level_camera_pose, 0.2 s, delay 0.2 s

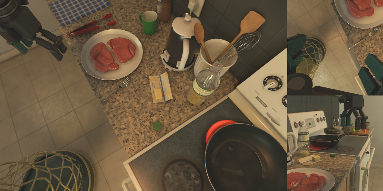R -329 394 323, 0 100 0, 97 0 -23, 112. Camera 664, -3 92 39, 100 3 0
R418598331500600500597500477112

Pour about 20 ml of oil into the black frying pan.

R420601332499600503597502475112
